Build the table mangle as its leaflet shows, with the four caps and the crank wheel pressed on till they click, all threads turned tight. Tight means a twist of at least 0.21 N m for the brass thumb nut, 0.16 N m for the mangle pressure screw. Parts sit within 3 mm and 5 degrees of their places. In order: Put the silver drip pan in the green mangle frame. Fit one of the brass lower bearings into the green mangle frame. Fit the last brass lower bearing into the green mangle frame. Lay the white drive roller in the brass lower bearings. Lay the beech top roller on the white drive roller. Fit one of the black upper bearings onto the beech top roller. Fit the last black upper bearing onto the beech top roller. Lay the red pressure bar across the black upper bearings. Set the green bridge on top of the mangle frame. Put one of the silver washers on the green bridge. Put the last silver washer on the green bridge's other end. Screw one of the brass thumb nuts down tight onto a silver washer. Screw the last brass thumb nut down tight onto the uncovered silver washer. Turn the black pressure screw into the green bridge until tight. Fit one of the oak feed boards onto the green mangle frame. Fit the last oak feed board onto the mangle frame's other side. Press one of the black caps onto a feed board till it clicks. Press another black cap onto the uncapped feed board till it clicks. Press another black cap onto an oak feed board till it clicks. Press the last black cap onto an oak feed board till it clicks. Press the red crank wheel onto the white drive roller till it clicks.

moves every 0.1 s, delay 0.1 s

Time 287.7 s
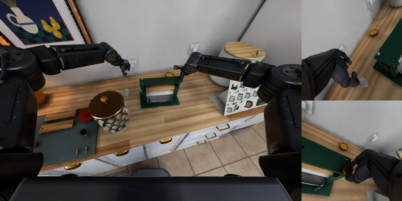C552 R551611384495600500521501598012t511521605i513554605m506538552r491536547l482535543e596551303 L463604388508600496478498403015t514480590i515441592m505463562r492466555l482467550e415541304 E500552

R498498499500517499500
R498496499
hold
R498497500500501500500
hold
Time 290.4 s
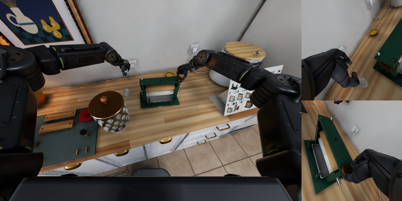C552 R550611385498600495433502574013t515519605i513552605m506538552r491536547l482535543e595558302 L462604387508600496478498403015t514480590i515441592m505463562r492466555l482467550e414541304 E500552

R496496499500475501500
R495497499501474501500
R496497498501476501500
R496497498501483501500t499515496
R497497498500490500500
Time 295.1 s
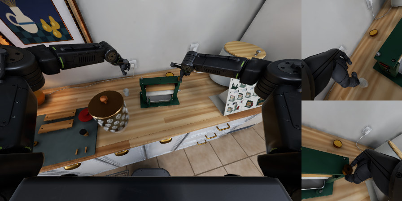C552 R551610384494600501538502592013t510520605i513554605m506538552r491536547l482535543e592548304 L463603387508600496478498403015t514480590i515441592m505463562r492466555l482467550e414540304 E500552

R493496494t501498500i500501500
R493497492t501498500i500501499
R493498491t501497500
R493498490t501493500i501505499m500499504r500500502l500500502
R494498489t501489500i502509499m500500505r500499503l500499503
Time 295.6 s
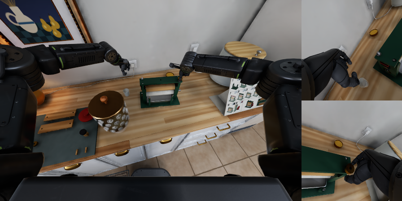C552 R549610381494600501539501592021t511517605i511564606m506538553r491536547l482535543e593548303 L463603387508600496478498403015t514480590i515441592m505463562r492466555l482467550e415540303 E500552

R498498487500497499500t501486500i502513499m500500506r500498506l500498505
R502498486500494499500t501491500i503511499m500500505
R505499485500492499500i502507499m500500504r500500503l500500502
R506499484500492500500m500499503r500500502l501500501e513496491
R503500483500492500500i500499501l501500501
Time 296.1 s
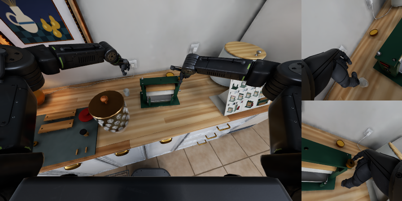C552 R549609377495600501533501595044t512503605i514583604m506537561r491534553l481533548e597547302 L463603387508600496478498403015t514480590i515441592m505463562r492466555l482467550e415540304 E500552

R498499484500492500500i499495502r500500502
R493499486500492500500i499490502l500500501
R489499489500491500500i499485503l500500501
R486499493500491500500i502481504
R483499498500490500500i505478504
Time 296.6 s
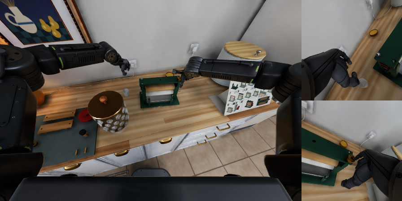C552 R549610372495600501522500597047t512503605i508591601m506536562r491534555l482533550e600546298 L462603387507600496478498403015t514480590i515441592m505463562r492466555l482467550e414540303 E500552

R482499502500490500500i506474504
R482499506500489499500i506471504
R484499508500488499500i507467504
R491499508500489499500i507465503
R505499507500490500500i503471500
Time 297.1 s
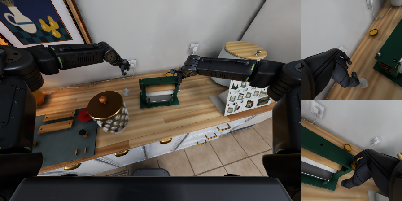C552 R544610375496600500510500600038t512503605i514573606m506536562r491534555l482533550e598546299 L462604387508600496478498403015t514480590i515441592m505463562r492466555l482467550e414540302 E500552

R515499507500491500500i499500500
R520501506500491500500i498515501
R519501504500492500500i498518501
R522502500500493500500i495522500
R522503495500493500500i493517498
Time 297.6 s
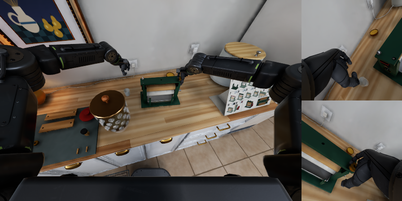C552 R550609379496600500496500600038t512503605i517571606m506536562r491534555l482533550e602548300 L463603388508600496478498402015t514480590i515441592m505463562r492466555l482467550e416541305 E500552

R518501488500492500500i494507498e513497489
R510499484501492500500i497501500
R501498483501492500500i501496501
R495498485500492499500i502494501
R491499489500492499500i503492501
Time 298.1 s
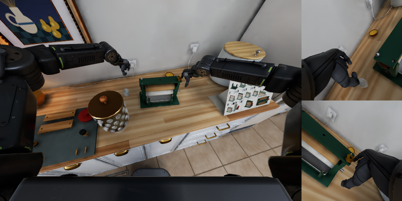C552 R554610374496600500485499599044t512503605i509583604m506536562r491534555l482533550e606547294 L462603387507600496478498403015t514480590i515441592m505463562r492466555l482467550e414540304 E500552

R487500492500491500500i504490502
R482499496500490500500i505490502
R478499498500489500500i505488502
R476499502500488500500i506487502
R475499506500487500500i507487502
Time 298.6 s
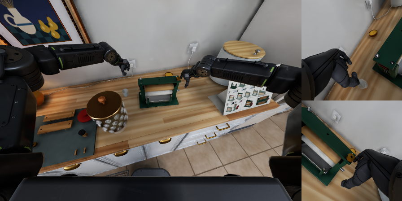C552 R551610373496600501477499597043t513503605i509581604m506536562r491534555l482533550e604547293 L461603387507600496478498403015t514480590i515441592m505463562r492466555l482467550e411540303 E500552

R477500508499486499500i507486502
R480499509499485499500i507487502
R488499507499486499500i508483502
R506499505500489499500i503486501
R520500504501490501500i499502500
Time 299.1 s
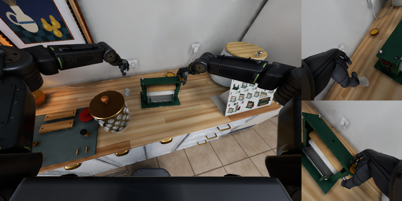C552 R550610378498600499462500592036t512503605i516567606m506536562r491534555l482533550e605548297 L462604387508600496478498402015t514480590i515441592m505463562r492466555l482467550e416540303 E500552

R524501503501491501500i496508500
R522502499501491500500i498508499
R516501494500492500500i497500500
R510499488500492499500i497496500e507501494
R504498485500492499500e507500493
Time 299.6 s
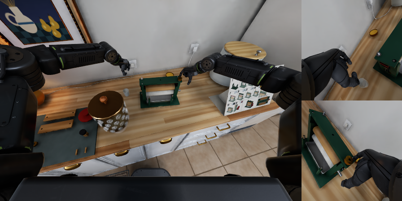C552 R556610378497600500450499587043t512503605i514581605m506536562r491534555l482533550e605551294 L463604387508600496478498403015t514480590i515441592m505463562r492466555l482467550e414540303 E500552

R500499484500492499500i498492500e505501495
R496499485500491500500i501491501e503503497
R490499487500490500500i503491501e499502501
R484499490500490500500i503492501
R480499495500490499500
